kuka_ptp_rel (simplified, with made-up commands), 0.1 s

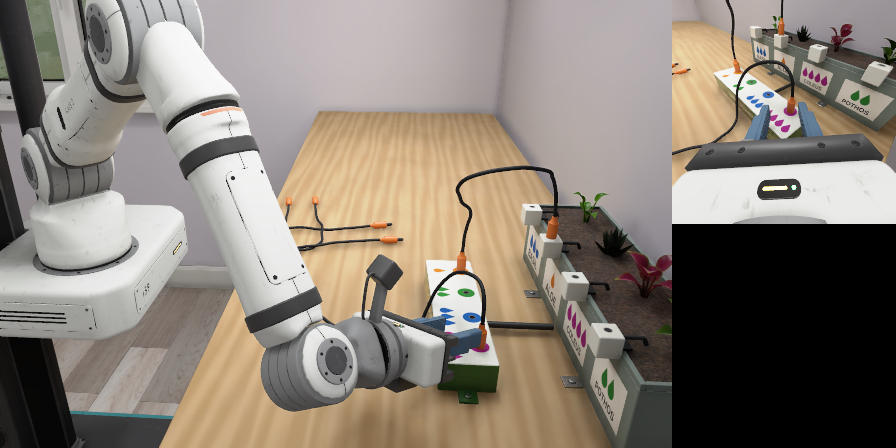R joints 43 52 92 82 77 29, 638 -252 74, 68 68 -27, 73 -67 14, 40. Torso joints 382. Base. Camera 544 -823 464, -7 91 -41, 100 8 0

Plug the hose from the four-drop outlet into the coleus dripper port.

PTP_REL {A1 0.35, A2 -0.11, A3 -0.67, A4 -2.34, A5 1.53, A6 -4.48}
